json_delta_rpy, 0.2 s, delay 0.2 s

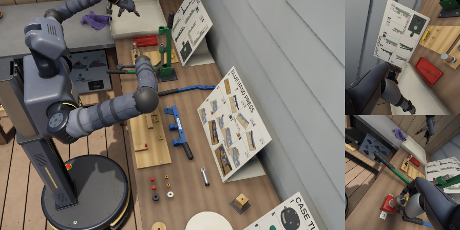R 434 102 109, 0 0 -100, 19 98 0, 14, tips 15 26 124, 16 65 125, 7 45 63, -10 42 56, -22 42 51. L 490 574 193, 12 43 -89, -97 26 0, 70, tips 15 12 123, 16 -102 125, 6 -43 75, -10 -40 66, -22 -39 59. Base. Camera 217 -1043 1172, 21 62 -75, 95 -31 1

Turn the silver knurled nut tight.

{"right": {"position": {"x": -0.7, "y": 0.0, "z": -0.9}, "rotation": {"roll": 0.0, "pitch": 0.2, "yaw": -14.7}, "grip": 0.00}}
